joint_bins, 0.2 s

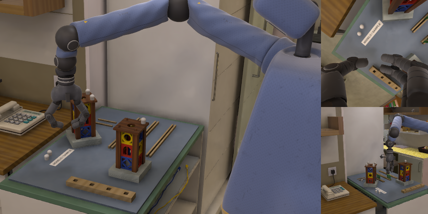R joints 108 7 -113 77 -73 21 -73, 870 78 180, 2 0 -100, -61 -80 -1, 29, tips 0 -27 159, 15 25 161, -15 25 160. Torso joints 649. Base. Camera -287 1128 930, 53 -75 -39, -81 -58 4

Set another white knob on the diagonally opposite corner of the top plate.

118 110 123 90 126 135 128 48 128 128 128 128 128 128 128 128 128 128 128 128 128
